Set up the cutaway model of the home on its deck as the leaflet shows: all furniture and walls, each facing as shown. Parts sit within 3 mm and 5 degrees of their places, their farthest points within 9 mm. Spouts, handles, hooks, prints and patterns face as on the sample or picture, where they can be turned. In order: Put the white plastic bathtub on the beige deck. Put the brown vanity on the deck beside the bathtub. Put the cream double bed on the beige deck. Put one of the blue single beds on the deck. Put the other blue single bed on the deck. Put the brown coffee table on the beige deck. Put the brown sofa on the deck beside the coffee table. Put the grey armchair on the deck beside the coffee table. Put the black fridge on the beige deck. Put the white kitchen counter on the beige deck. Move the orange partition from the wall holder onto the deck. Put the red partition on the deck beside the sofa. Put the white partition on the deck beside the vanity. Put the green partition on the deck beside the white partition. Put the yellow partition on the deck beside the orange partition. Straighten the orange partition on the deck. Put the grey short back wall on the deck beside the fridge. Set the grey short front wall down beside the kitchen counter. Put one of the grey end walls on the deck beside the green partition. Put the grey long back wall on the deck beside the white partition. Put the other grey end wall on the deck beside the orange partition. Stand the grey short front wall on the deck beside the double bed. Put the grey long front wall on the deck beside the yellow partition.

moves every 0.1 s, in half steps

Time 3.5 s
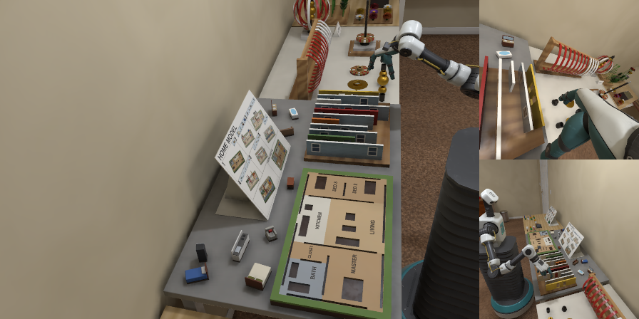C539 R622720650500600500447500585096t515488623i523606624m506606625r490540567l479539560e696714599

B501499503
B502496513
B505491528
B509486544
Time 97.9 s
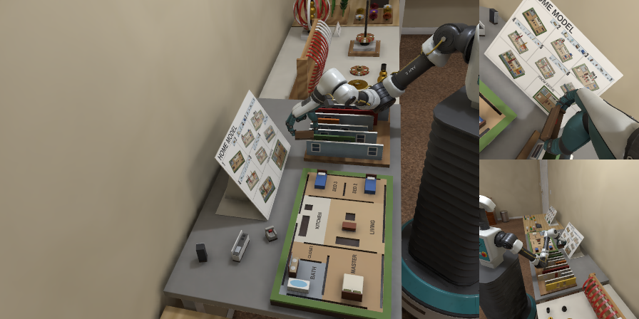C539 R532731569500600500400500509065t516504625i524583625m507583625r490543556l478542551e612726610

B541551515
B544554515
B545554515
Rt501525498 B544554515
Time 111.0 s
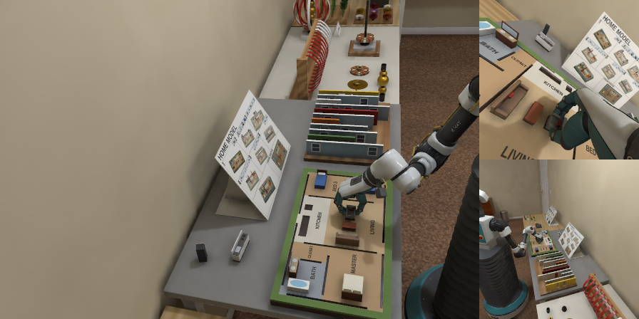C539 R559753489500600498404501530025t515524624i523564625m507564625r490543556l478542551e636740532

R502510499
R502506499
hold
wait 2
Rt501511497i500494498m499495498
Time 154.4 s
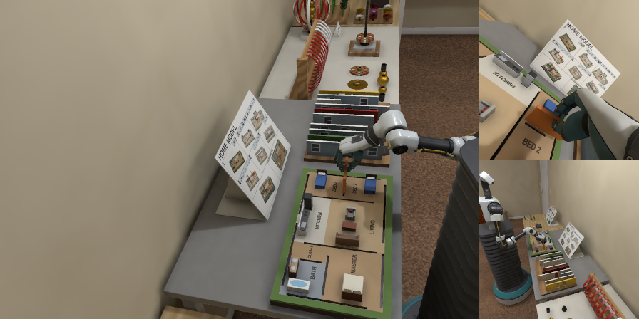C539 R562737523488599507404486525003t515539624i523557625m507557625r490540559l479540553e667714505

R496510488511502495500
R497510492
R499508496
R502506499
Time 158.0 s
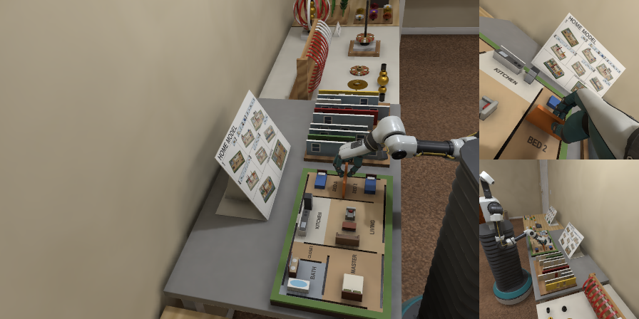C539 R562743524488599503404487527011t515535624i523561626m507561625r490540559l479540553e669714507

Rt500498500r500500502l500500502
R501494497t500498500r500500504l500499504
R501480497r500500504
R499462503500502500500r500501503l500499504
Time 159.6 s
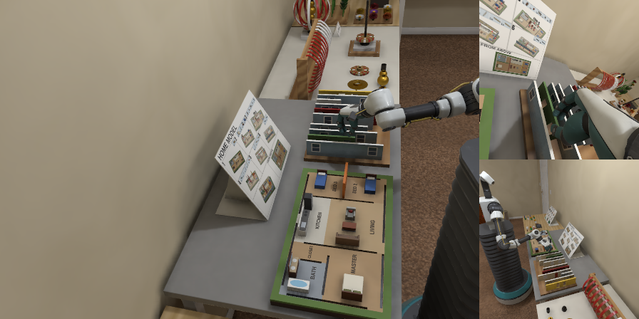C539 R572734573493599510448488585014t515532624i523562626m507562625r490540566l479539560e669695546

R516496586502540499500
R516496586502540499500
R514498587500540500500
R515498589500540500500
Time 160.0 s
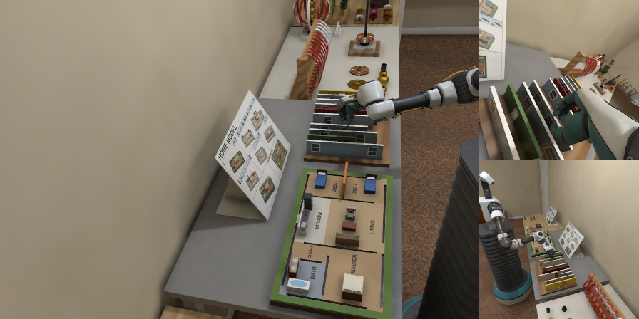C539 R575734591496599511474488596014t515532624i523562626m507562625r490540566l479539560e665688554

R515498589502540499500
R516496586502540499500
R516496586502540499500
R516498586500540500500
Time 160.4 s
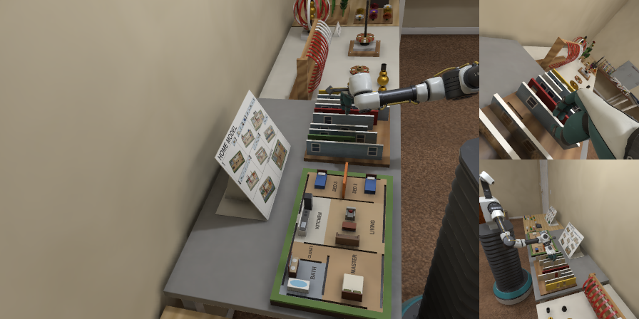C539 R579734610500599512502488599014t515532624i523562626m507562625r490540566l479539560e658686556

R516504586500538500500
R514510580502536499500
R511520558502528499500
R507526534502518499500
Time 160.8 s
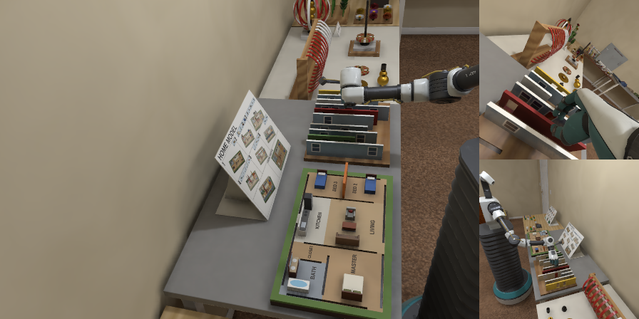C539 R582737625503599511525489596014t515532624i523562626m507562625r490540566l479539560e646687554

R503518515
R501506502
hold
hold
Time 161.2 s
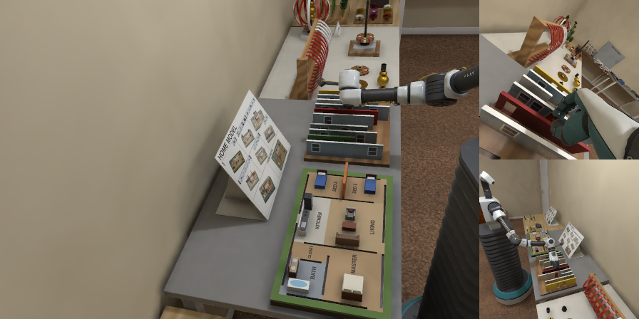C539 R582739626504599511526488596014t515532624i523562626m507562625r490540566l479539560e642688552

hold
hold
R503496498
hold
hold
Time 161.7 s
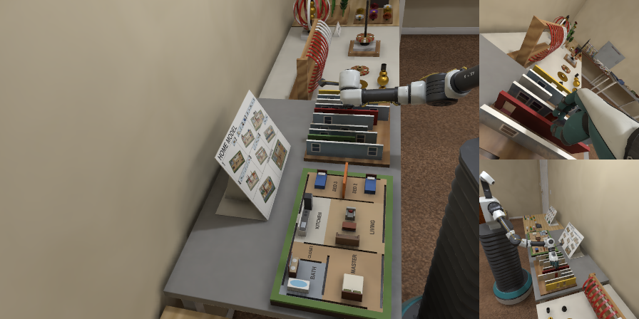C539 R582739626504599512526488596014t515532624i523562626m507562625r490540566l479539560e643688552

hold
R501514497
R498532497499500503500
R498536497
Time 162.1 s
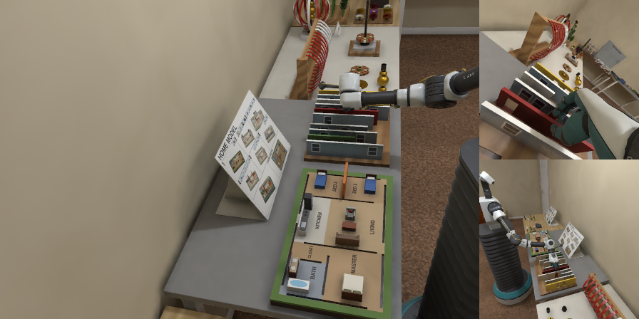C539 R582744626503599511526489596014t515532624i523562626m507562625r490540566l479539560e642689551

R499526498
R501512497
hold
hold
hold
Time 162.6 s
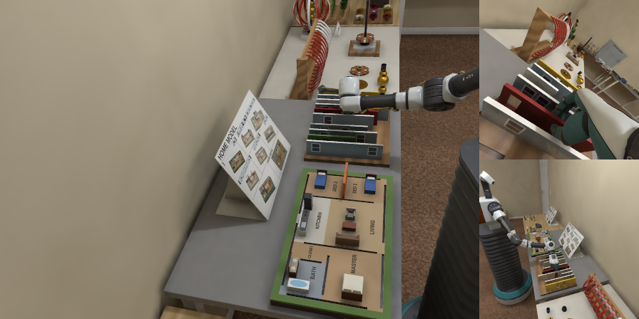C539 R581747626502599511526489596014t515532624i523562626m507562625r490540566l479539560e640690549

hold
hold
R503494501
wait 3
Rt500504500i500494500m500495500
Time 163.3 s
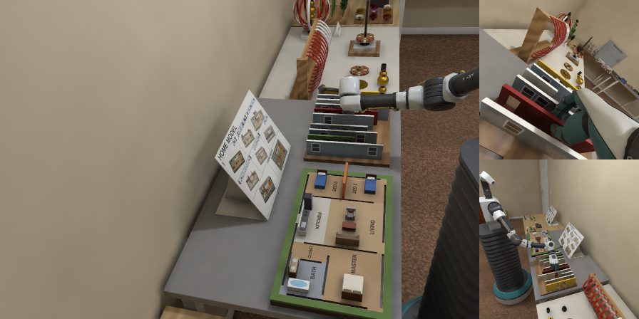C539 R582747626503599511526489596014t515532624i523562626m507562625r490540566l479539560e640690549

hold
Rt500504500m500495500
Ri500497499m499498499
Rt501511497i499494498m499495498r500500498l500501498
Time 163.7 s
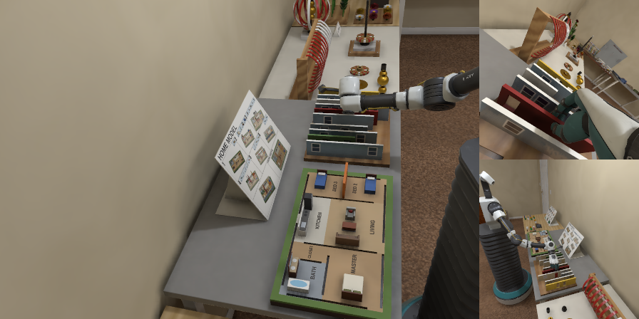C539 R582747626503599511526489596006t515535624i524556626m507557625r490540566l479539560e640690549

Rt502518493i498491496m499492496r500500497l500500497
Rl501500497
Rt502515494r500500497l501500497
Rt501514495i499491497m500493497r500500497
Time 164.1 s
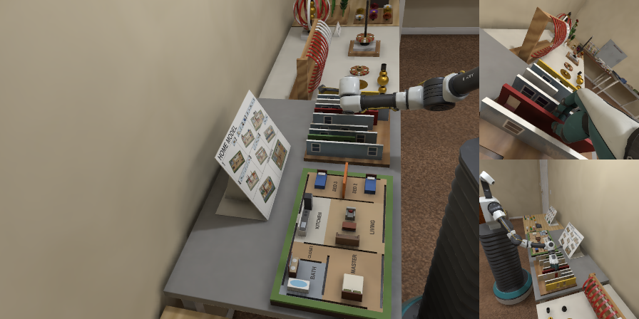C539 R582747626503599511526489596003t515537624i523555625m506556625r490540562l479539556e640690549

Rt503519493
Rt503521492
hold
hold
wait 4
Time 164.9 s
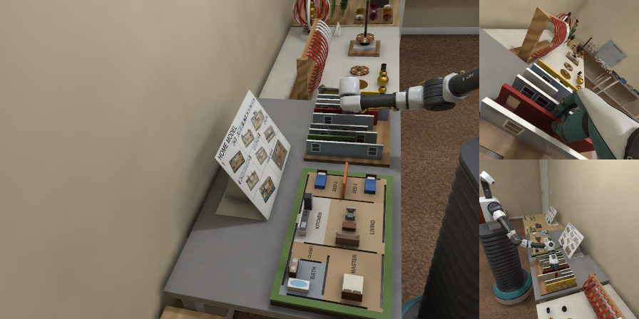C539 R582747626503599511526489596003t516538624i525556626m507556625r491540560l479539555e640690549

hold
hold
R501476497
R501450497
R501418497
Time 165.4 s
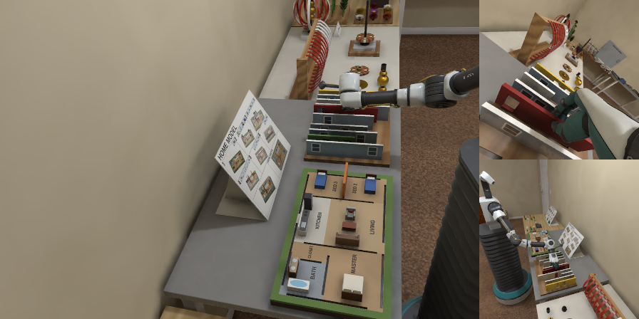C539 R581741626502599511526488596003t516538624i525556626m507556625r491540560l479539555e642689551

R501398494500498500500
R497390478500490500500
R489400456500480500500
R482428435499468498500
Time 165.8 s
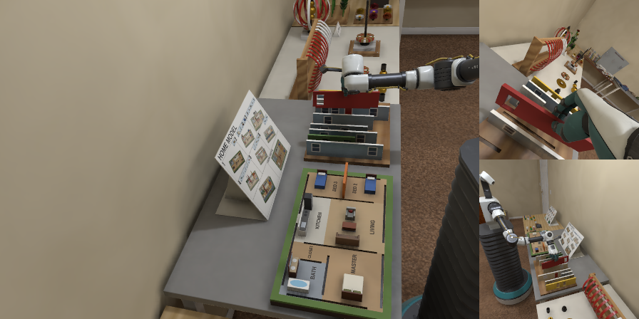C539 R580721621501599512517488598003t516538624i525556626m507556625r491540560l479539555e651680560

R476462424499462498500
R474486416499460498500
R472494415500458500500
R474496416497458499500
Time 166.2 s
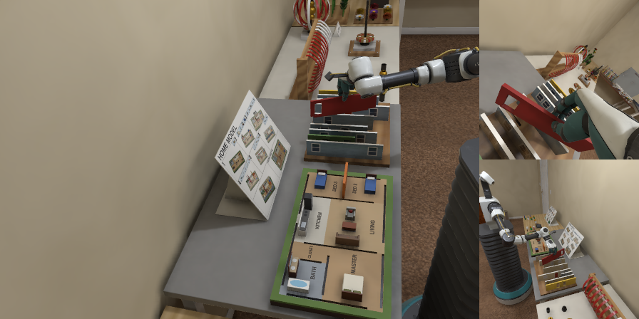C539 R575718604499599512488488599003t516538624i525556626m507556625r491540560l479539555e659675564

R475496418497458499500
R473496419498460501500
R473496419500460500500
R473496419500458500500
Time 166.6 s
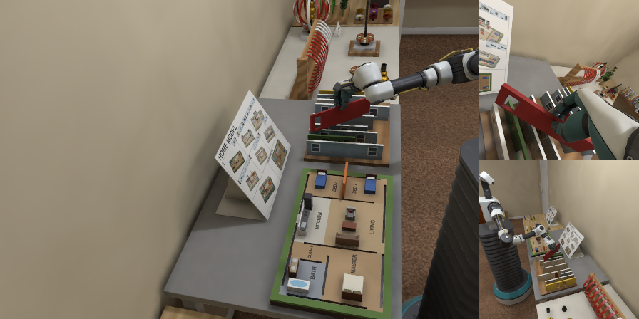C539 R569718588495599511461488591003t516538624i525556626m507556625r491540560l479539555e663675564

R473496419500460500500
R473498419500460500500
R472498417500460500500
R473496419500458500500
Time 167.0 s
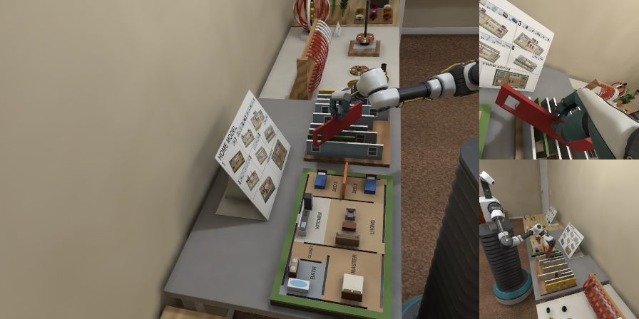C539 R564718572493599509436488576003t516538624i525556626m507556625r491540560l479539555e663684558

R472496417498458501500
R473496419498460501500
R473496419500460500500
R473496419500460500500
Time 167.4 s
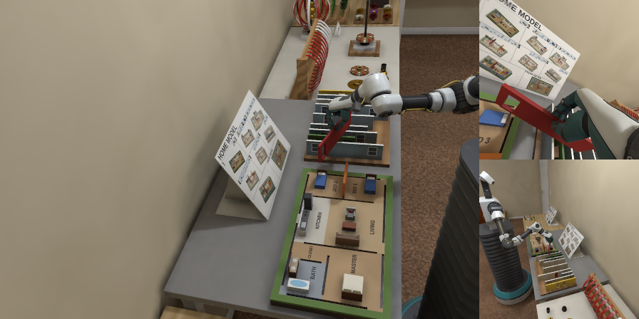C539 R558718555490599507417488555003t516538624i525556626m507556625r491540560l479539555e661694548

R472496417500458500500
R472496417499458498500
R473496419499458498500
R474496421500460500500
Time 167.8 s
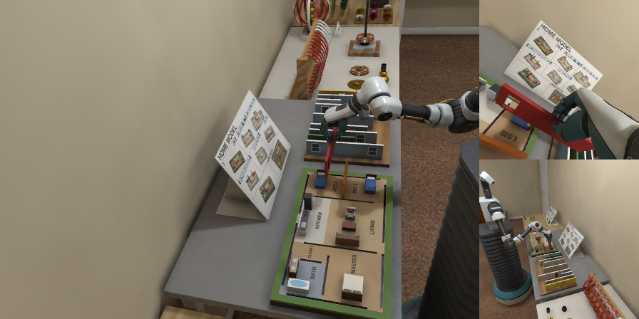C539 R552717539490599503405489528003t516539624i525556626m507557625r491540560l479539555e655703536

R473498419500460500500
R473496419500460500500
R473496419500460500500
R474496421500460500500
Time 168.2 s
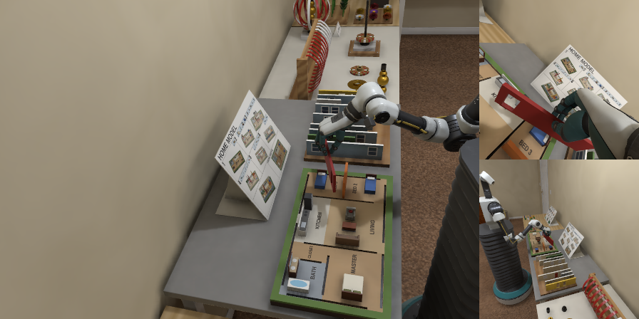C539 R547717523489599500401489500003t516539624i525556626m507557626r491540560l479539555e647709521

R476496419500460500500
R473496419500458500500
R473496419500458500500
R474496421500460500500
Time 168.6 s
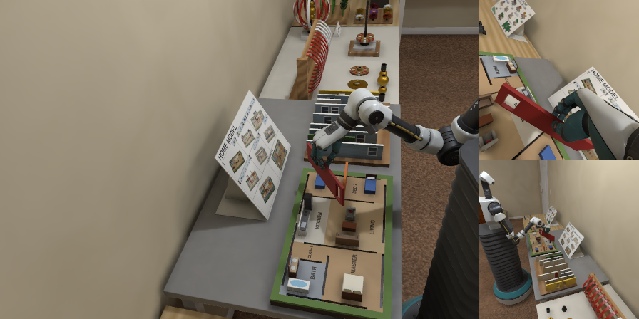C539 R541717506490599498405489472003t516539624i525556626m507557626r491540560l479539555e638711508

R476496419500460500500
R475496418500460500500
R475494418500458500500
R474494421500460500500
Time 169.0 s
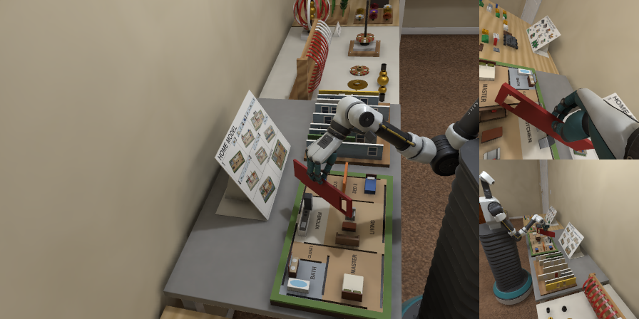C539 R536717490491599495417490445003t516539624i525556626m507557626r491540560l479539555e628709496

R474496421500460500500
R476496419500460500500
R476496419500460500500
R474500421500460500500
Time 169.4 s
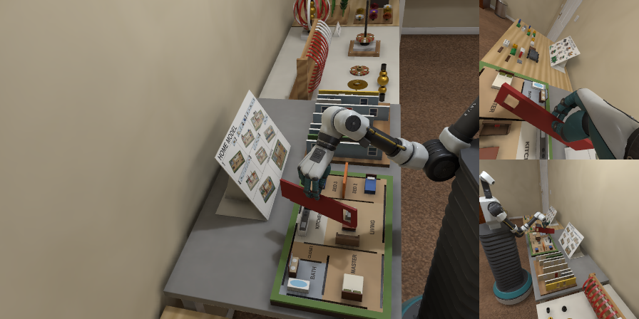C539 R530717474493600493436490424003t516539624i525556626m507557626r491540560l479539555e618704485

R479508427500464500500
R483520444498472501500
R491526462500482500500
R497518482500492500500
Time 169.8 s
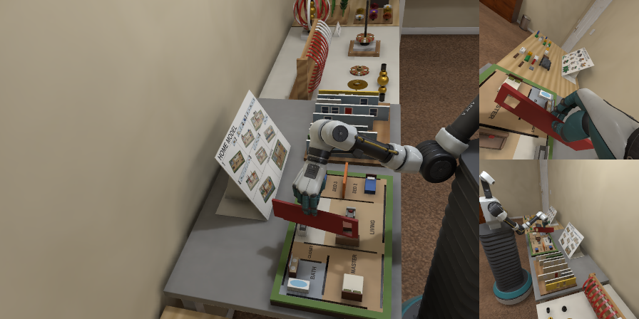C539 R527722463495600492450490414003t516539624i525556626m507557626r491540560l479539555e613700480

hold
hold
hold
hold
B499498503
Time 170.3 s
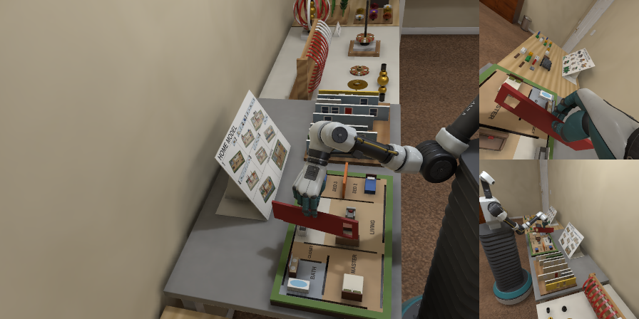C539 R527722463495599491450490414003t516539624i525556626m507557626r491540560l479539555e613699479

B495492510
B489484521
B483475532
B480469539
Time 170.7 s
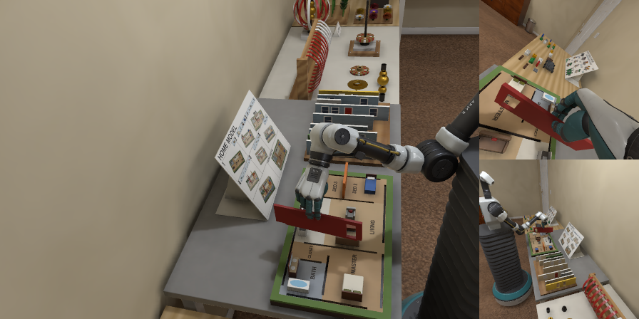C539 R530722461496600492455490411003t516539624i525556626m507557626r491540560l479539555e616700483

B478465544
B477464546
B478465545
B480469540
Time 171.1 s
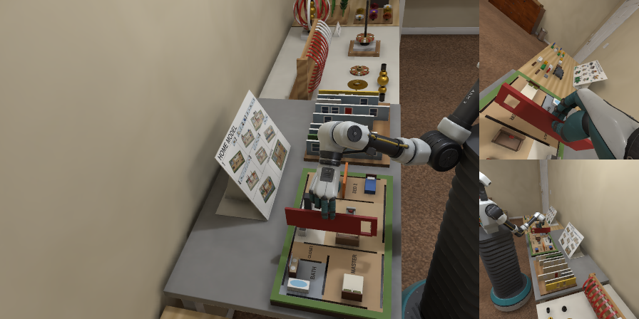C539 R539722460497599490467490406003t516539624i525556626m507557626r491540560l479539555e620699491

B484475532
R500498493 B488482523
B494491512
hold
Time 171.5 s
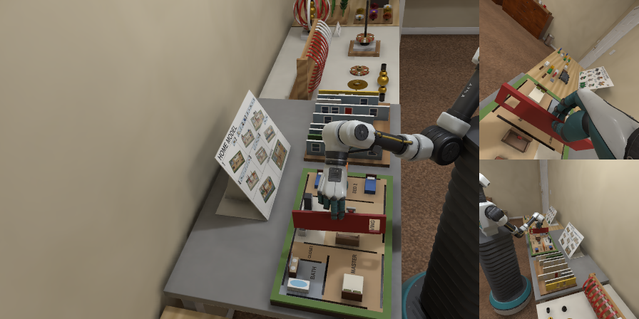C539 R544722459497599490474490404003t516539624i525556626m507557626r491540560l479539555e623699496

hold
hold
hold
hold
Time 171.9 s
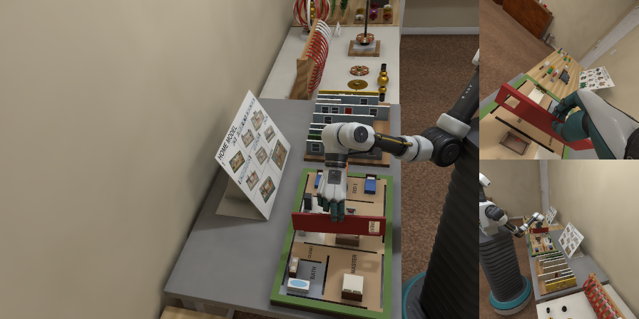C539 R543723458497600491474490404003t516539624i525556626m507557626r491540560l479539555e622699496

hold
hold
hold
hold
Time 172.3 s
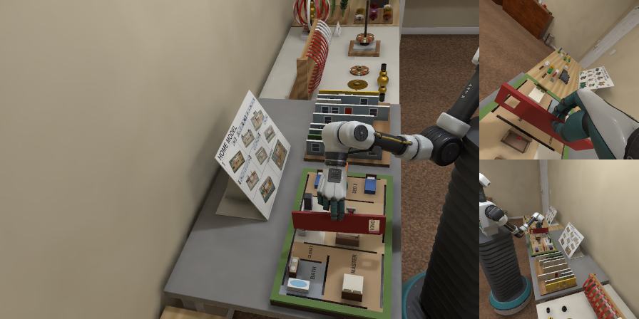C539 R543722459497599490474490404003t516539624i525556626m507557626r491540560l479539555e622700496

hold
R503512498
R504528499
R504546499
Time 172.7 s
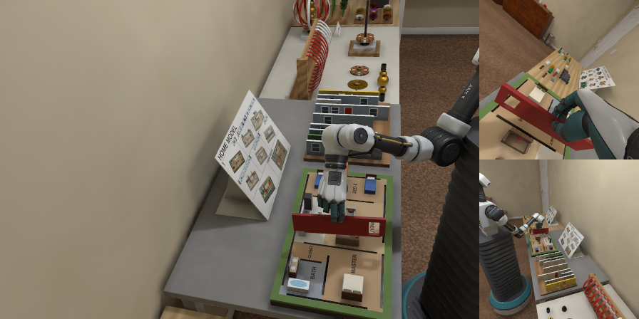C539 R543725458497599490474490404003t516539624i525556626m507557626r491540560l479539555e623700496

R503554498500498500500
R502548496
R502536496
R503518498
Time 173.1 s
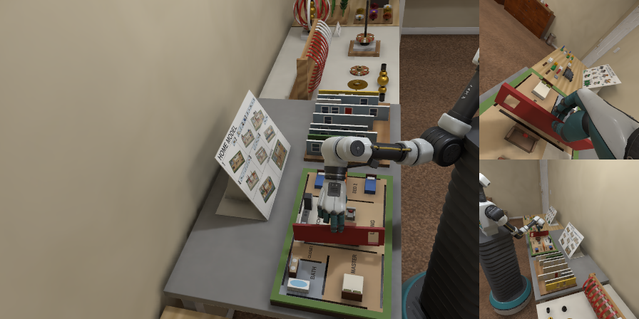C539 R543735458498599490475490404003t516539624i525556626m507557626r491540560l479539555e625701498

hold
R502496499
hold
hold
R504496502501502504500
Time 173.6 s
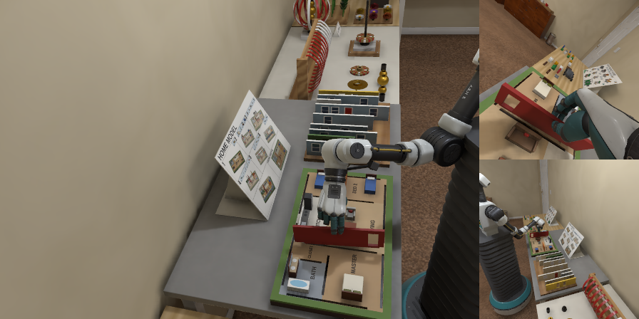C539 R543737458498599490475490404003t516539624i525556626m507557626r491540560l479539555e625702498

R507496503501504509500
R509498503501506512500
R508498504500506514500
R506502505501504512500
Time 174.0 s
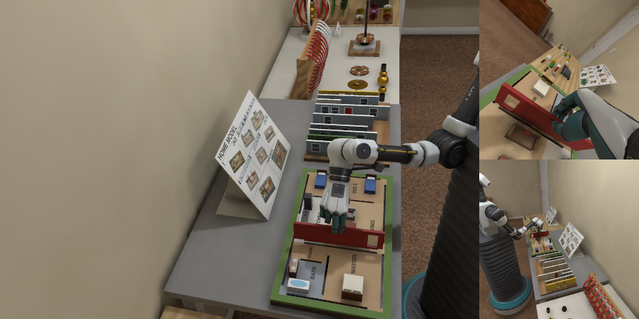C539 R544737459490599491472488405003t516539624i525556626m507557626r491540560l479539555e630704497

R504504502500502507500
R503506501501502504500
R503506498
R503504498
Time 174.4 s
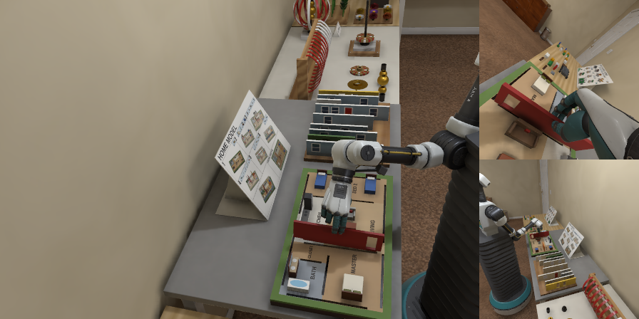C539 R544738460486599491471488405003t516539624i525556626m507557626r491540560l479539555e632705497

R503504498
R502506499
R503506498
hold
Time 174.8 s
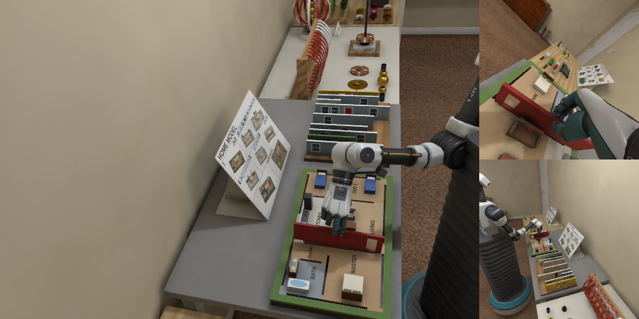C539 R544740460486599491471488405003t516539624i525556626m507557626r491540560l479539555e632705497

hold
hold
R504502499501500497500
R506504498499500496500
R504506499499500496500
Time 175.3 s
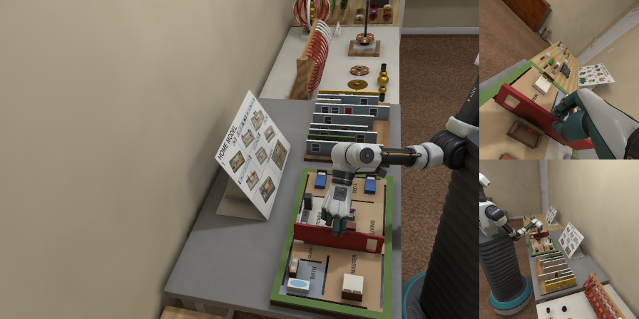C539 R544740459487599491471488405003t515539624i525556626m507557626r491540560l479539555e632705497

R504506499499500496500
R500508500499500496500
R500508500499500496500
R498510501
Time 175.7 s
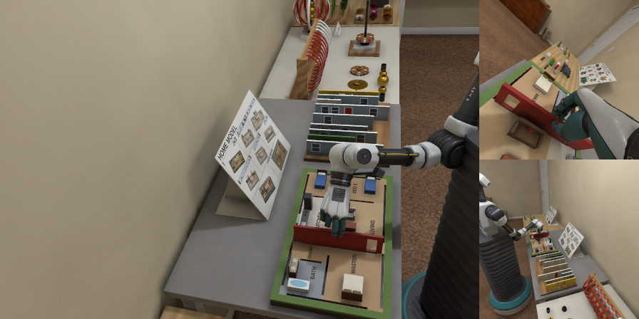C539 R544742460490599490471488405003t515539624i525556626m507557626r491540560l479539555e631705498

R500510500
R500508500
R500506500
R500506500
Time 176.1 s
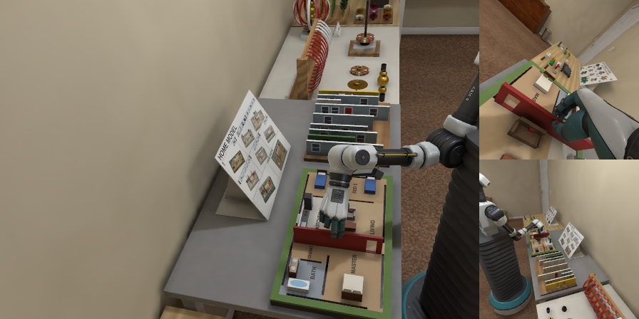C539 R544743460490599490471488405003t515539623i525556626m507557626r491540560l479539555e630705499

hold
R500500500
R500496500
R500496500
R500496500500500500500
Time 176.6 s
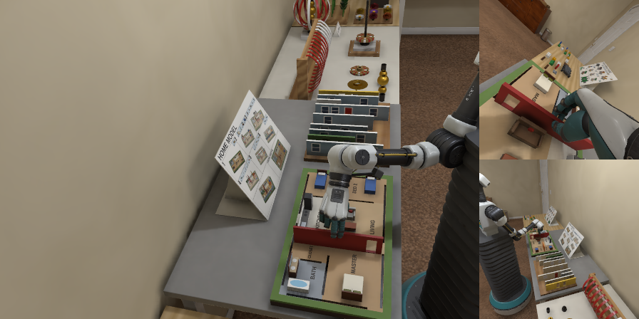C539 R544743460491599490471488405003t516539624i525556626m507557626r491540560l479539555e630705499

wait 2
Rt502515494i498493497m499494497
Rt500505498i499497499m500498499
Rt500499500i500501500m500501500
Rt500497500i500503500m500503500
Rt500496500i500504500m500504500
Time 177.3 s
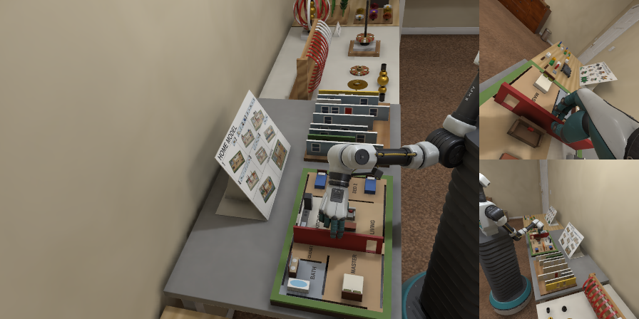C539 R543743460491599490471488405008t516536624i525559626m507560626r491540560l479539555e630705499

hold
Ri500503500r500500501l500500501
R503494498t500499501i499501500r500500502l500500503
R503480498t499499501
